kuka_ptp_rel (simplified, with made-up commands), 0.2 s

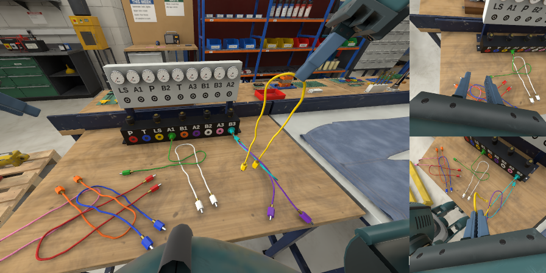R joints 123 63 -74 104 127 -103 3, 360 -239 385, 16 40 -90, 82 -57 -11, 3. L joints 142 78 -113 109 100 -80 17, 458 364 300, 54 -15 -83, -26 -97 1, 32. Torso joints 336. Base. Camera 114 -13 455, 77 -11 -63, -15 -99 0

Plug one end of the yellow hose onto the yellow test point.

R: PTP_REL {A1 0.37, A2 -2.08, A3 -0.68, A4 3.56, A5 4.02, A6 2.50, A7 -0.96}
R: GRIP(0.2)
L: PTP_REL {A1 0.06, A2 -0.10, A3 0.04, A4 -0.05, A5 0.06, A6 -0.08, A7 0.04}
